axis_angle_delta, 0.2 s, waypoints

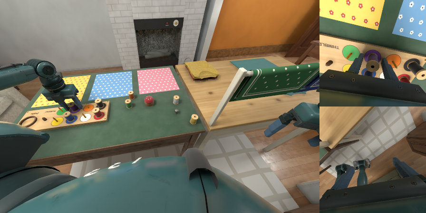R 369 -326 917, 0 0 -100, 0 -100 0, 110. L 361 532 815, -1 0 -100, 42 -91 0, 51. Base. Head 15 48. Camera 105 20 1241, 65 17 -74, 26 -97 0

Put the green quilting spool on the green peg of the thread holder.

right position: 0.0 0.0 0.0
left position: 0.6 -1.3 4.1; rotation: 0.90 -0.41 -0.12 0.4; gripper: 5.4
base: 0.0 0.0 0.0
